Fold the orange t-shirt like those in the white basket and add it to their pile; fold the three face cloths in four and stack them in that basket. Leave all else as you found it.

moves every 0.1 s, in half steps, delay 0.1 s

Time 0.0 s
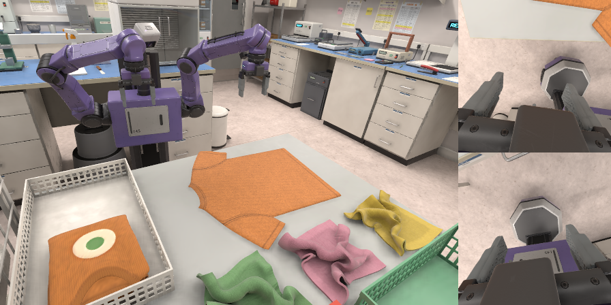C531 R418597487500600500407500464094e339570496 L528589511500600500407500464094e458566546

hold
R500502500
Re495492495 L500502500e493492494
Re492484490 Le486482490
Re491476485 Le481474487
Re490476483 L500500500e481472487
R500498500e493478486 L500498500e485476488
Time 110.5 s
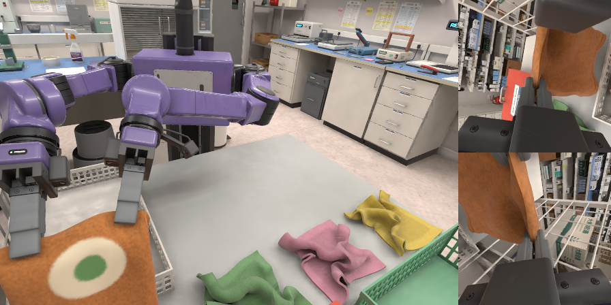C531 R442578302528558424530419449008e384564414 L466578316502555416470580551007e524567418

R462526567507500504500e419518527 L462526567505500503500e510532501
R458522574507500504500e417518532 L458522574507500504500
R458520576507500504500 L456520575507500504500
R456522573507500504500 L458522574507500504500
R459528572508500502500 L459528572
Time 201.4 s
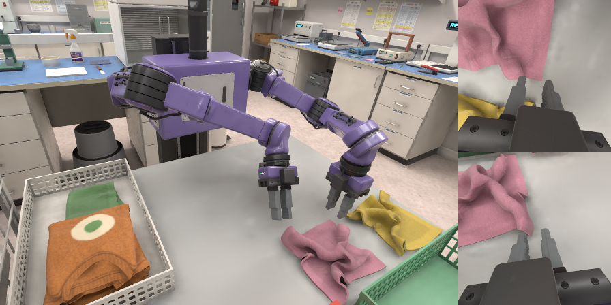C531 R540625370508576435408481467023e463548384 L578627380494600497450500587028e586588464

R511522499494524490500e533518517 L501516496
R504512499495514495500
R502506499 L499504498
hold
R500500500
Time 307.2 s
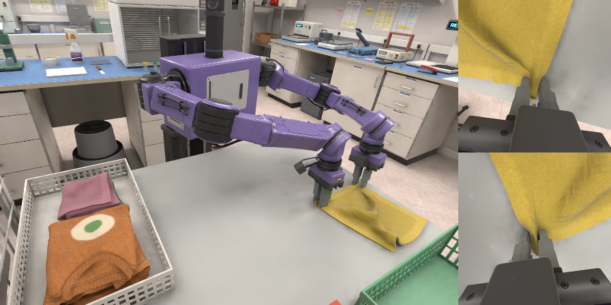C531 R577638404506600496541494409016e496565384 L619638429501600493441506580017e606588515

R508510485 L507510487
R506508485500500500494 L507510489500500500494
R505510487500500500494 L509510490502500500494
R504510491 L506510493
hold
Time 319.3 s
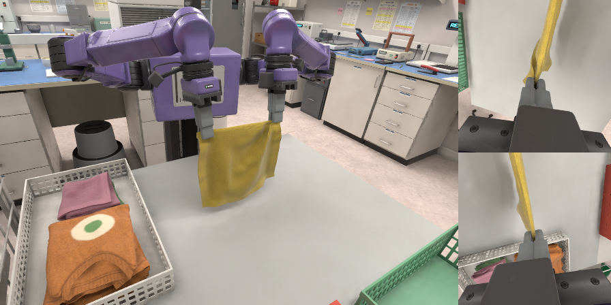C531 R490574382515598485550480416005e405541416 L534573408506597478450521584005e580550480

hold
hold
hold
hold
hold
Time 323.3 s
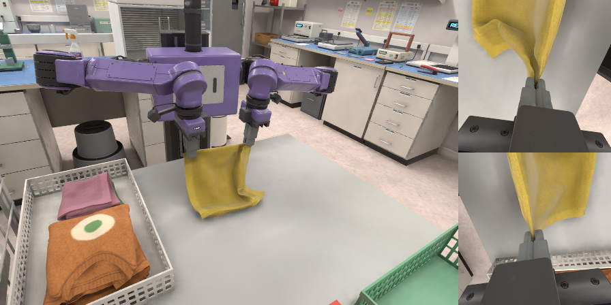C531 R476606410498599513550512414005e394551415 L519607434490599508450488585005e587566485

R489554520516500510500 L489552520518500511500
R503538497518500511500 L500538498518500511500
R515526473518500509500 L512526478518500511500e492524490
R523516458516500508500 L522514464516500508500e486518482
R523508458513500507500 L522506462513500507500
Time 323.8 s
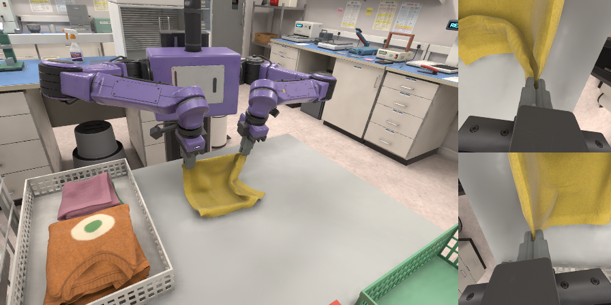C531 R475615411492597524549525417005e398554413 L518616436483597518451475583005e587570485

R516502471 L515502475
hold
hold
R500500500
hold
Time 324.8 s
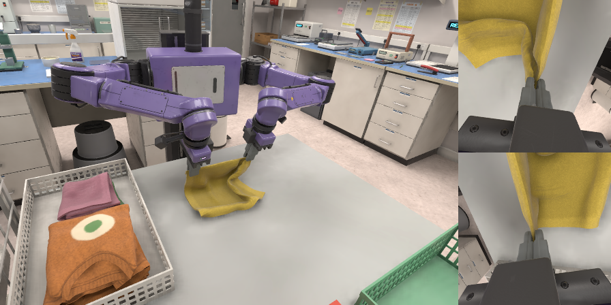C531 R479615406490595529548530418005e404555412 L521616431481595524452470582005e585570482

R509442482491502485500e482486506 L509442480498506475500
R512434478489502485500 L512434478497506470500
R512432478488502482500 L514430479496506468500
R512430476488502482500 L514430479496506468500e464428478
R512430478488502482500 L514430479496506468500e460430479
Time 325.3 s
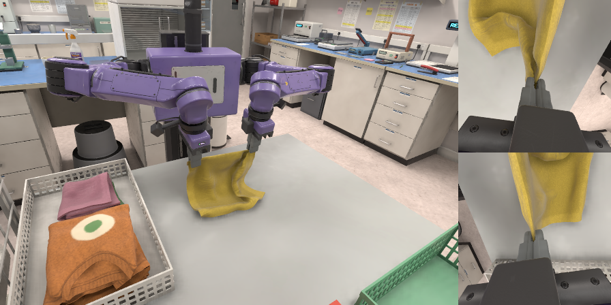C531 R481604402499597523550521416005e401552413 L523605427498597523450479584005e580559477

R512430476488502482500 L514430477496504468500
R512430476488502482500 L515428475496502468500
R512428476488502482500 L514428477496502468500
R511428480488502482500e490484508 L511428480495502470500
R508428485488500482500e486488507 L510428486495502470500e445416506
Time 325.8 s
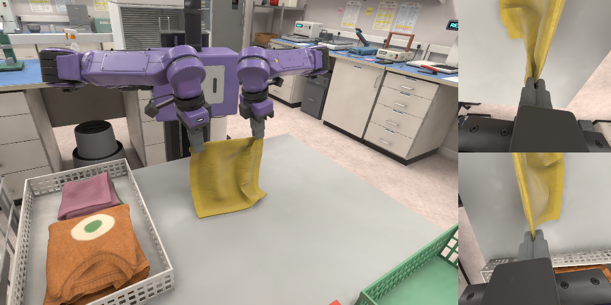C531 R484590397512598515550508414005e398547415 L526591422520596521449492586004e571544474

R504430491488500482500 L509428490495500470500e441414512
R501440494489500485500 L506438493494500474500e447424515
R501454496491500487500 L503452497495500480500e459444514
R500472498 L502472499e475468510
hold
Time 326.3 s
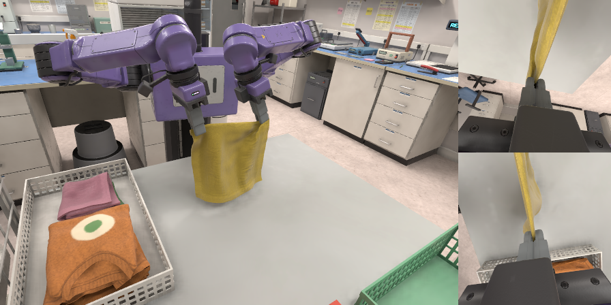C531 R485576395524597508550495414005e395544416 L527576420539591517450505586004e559527476

hold
hold
hold
hold
hold
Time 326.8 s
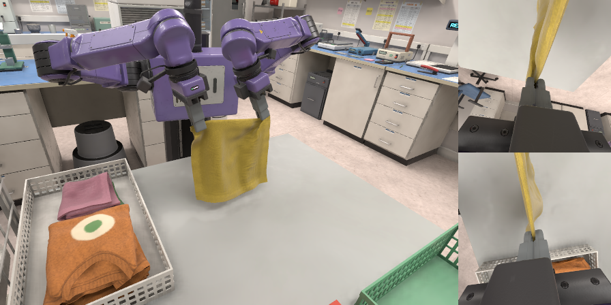C531 R485575395524597507550494414005e395544417 L528575420539590517450506586004e558526476

hold
hold
hold
hold
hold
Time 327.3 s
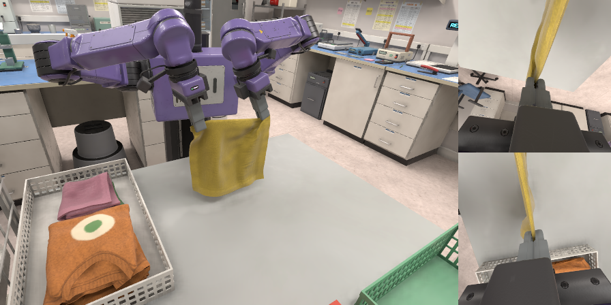C531 R485575395524597507550494414005e395544417 L528575420539590517450506586004e558526476

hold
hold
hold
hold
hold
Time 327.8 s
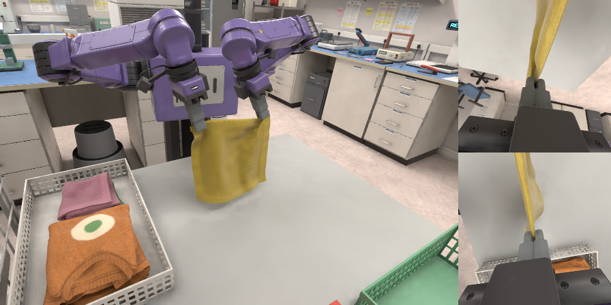C531 R485575395524597507550494414005e395544417 L528575420539590517450506586004e558526476

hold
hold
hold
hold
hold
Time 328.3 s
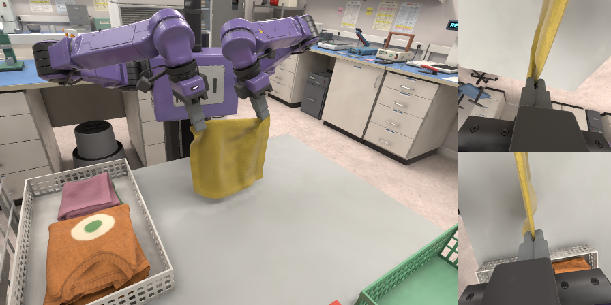C531 R485575395524597507550494414005e395544417 L528575420539590517450506586004e558526476

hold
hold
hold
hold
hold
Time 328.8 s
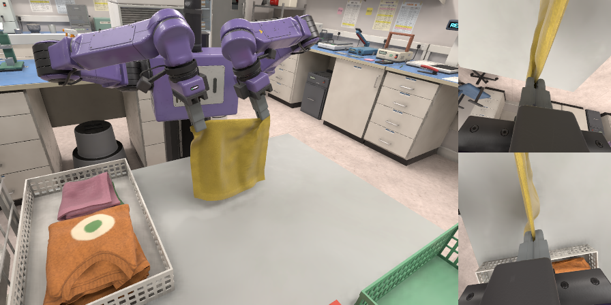C531 R485575395524597507550494414005e395544417 L528575420539590517450506586004e558526476

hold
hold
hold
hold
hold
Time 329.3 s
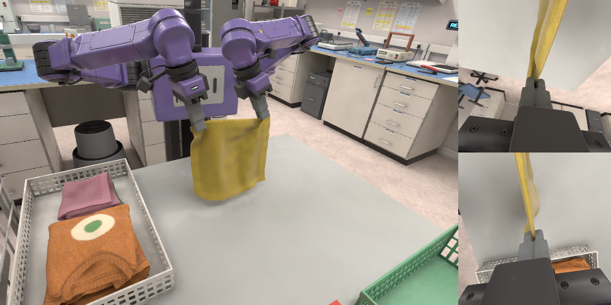C531 R485575395524597507550494414005e395544417 L528575420539590517450506586004e558526476

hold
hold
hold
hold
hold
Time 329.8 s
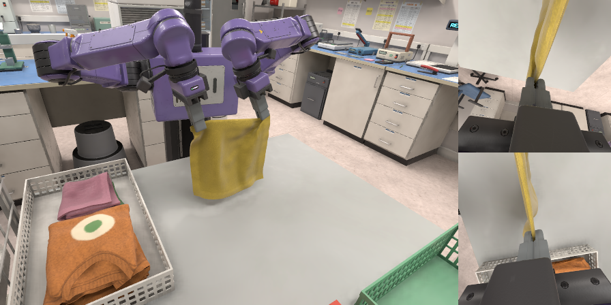C531 R485575395524597507550494414005e395544417 L528575420539590517450506586004e558526476

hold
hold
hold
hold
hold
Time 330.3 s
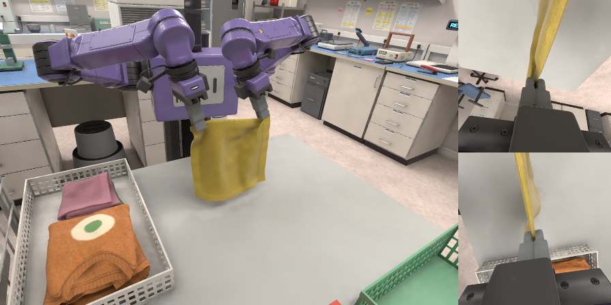C531 R485575395524597507550494414005e395544417 L528575420539590517450506586004e558526476

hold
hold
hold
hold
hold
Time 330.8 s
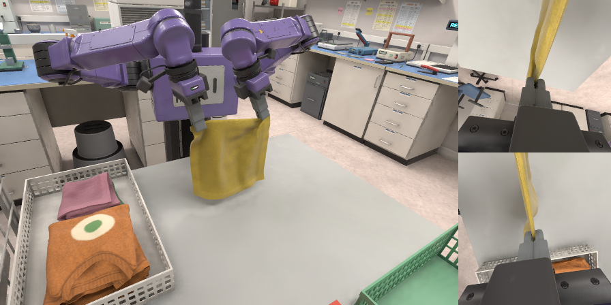C531 R485575395524597507550494414005e395544417 L528575420539590517450506586004e558526476

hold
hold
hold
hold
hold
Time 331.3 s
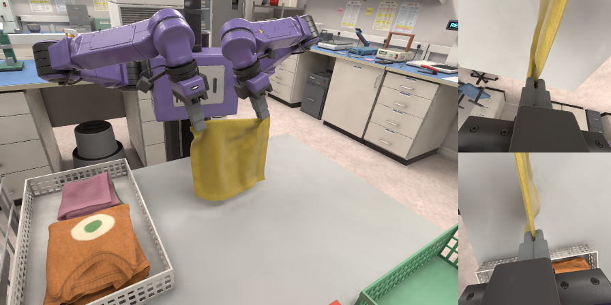C531 R485575395524597507550494414005e395544417 L528575420539590517450506586004e558526476

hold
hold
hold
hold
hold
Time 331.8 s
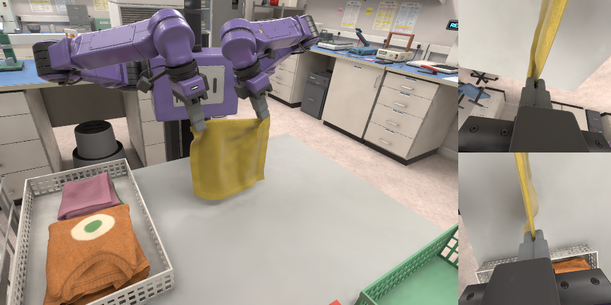C531 R485575395524597507550494414005e395544417 L528575420539590517450506586004e558526476

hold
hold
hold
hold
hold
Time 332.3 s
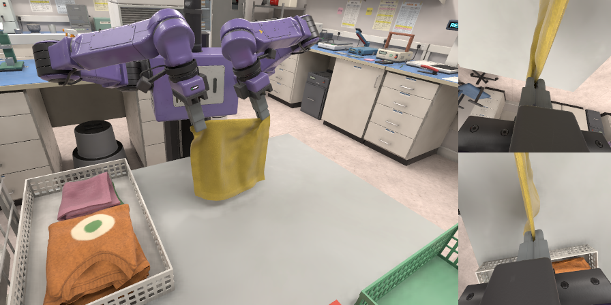C531 R485575395524597507550494414005e395544417 L528575420539590517450506586004e558526476

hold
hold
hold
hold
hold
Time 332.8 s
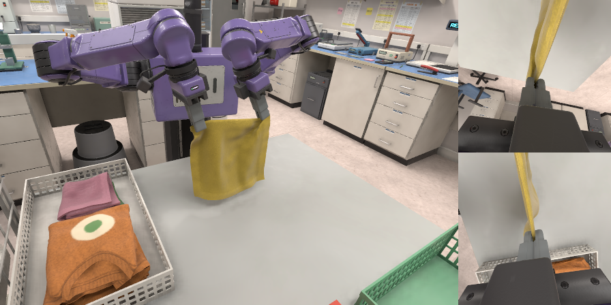C531 R485575395524597507550494414005e395544417 L528575420539590517450506586004e558526476

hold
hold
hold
R493504511498500501500 L495506511498500500500
R486508521493500502500 L490510522496500499500
R478516536490500506500 L482518539494500499500
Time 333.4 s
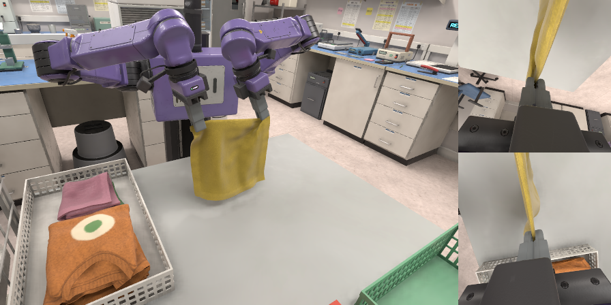C531 R485575396524597507550494414005e395544417 L527575420540590516450506586004e558526476

R472522546488500507500 L475522549492500498500
R468528552490502508500 L472530555
R468534552492502508500 L472534555496500501500e520504509
R468540552496500507500 L472540553e520512503
R471544548498500508500 L473546551501500504500
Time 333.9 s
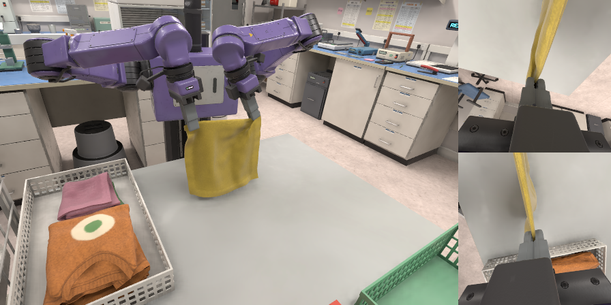C531 R479580405520598500550490414005e388543419 L522580430540591512450511586004e561525479

R471548548498500508500 L473550549
R472550546498500508500e476518504 L474552547
R472552546500500508500 L474552547503500505500
R472554546504500507500 L474554547505500505500
R474556545506500508500 L476554545508500508500
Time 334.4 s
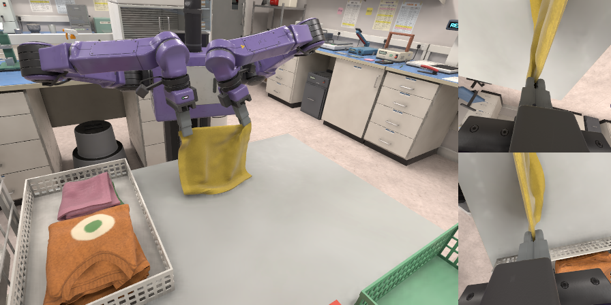C531 R473590415515599499550491414005e382546420 L516590440538591513450509586004e564528479

R474556543508500508500 L476558545508500508500
R477558542508500508500 L477558542508500508500e513536483
R478560538510500509500 L477562540510500509500e511542480
R479566534514500510500 L480566536514500510500e512550476
R482570530518500511500 L483570533518500511500e512554476
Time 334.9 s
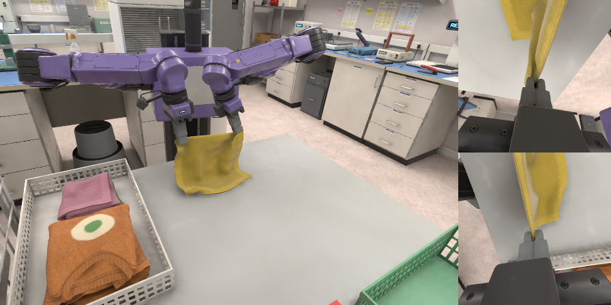C531 R469602423510599505551499414005e380550421 L511602448533592519449501586004e566533476

R485568525521500514500 L485568527521500514500
R489560518521500514500 L489562518523500514500
R500548498521500514500 L500550498523500516500
R512536476521500516500e545518477 L514538479521500516500
R520522464517500513500 L521526466517500515500
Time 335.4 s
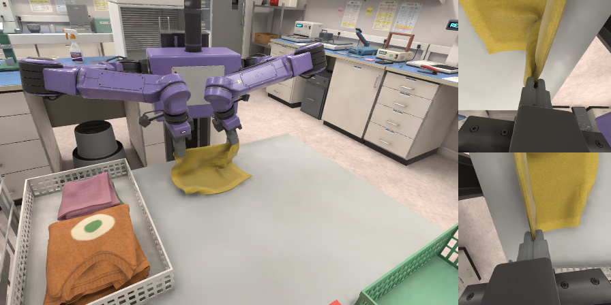C531 R467615426500598520550518415005e384555417 L510615450524591533450482585004e568546471

R522512462514500512500 L524516465514500512500
R515504475 L517508475
R507502487 L507502489505500503500
hold
hold
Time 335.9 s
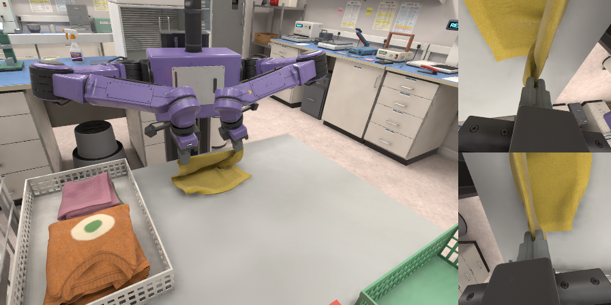C531 R470616421495597526549525416005e390556415 L513617446519590539451475583004e570549471

R498500500502500500500
hold
hold
hold
R500506498503500503500 L502508499503502503500
R503514495509498504500 L503516497508504508500
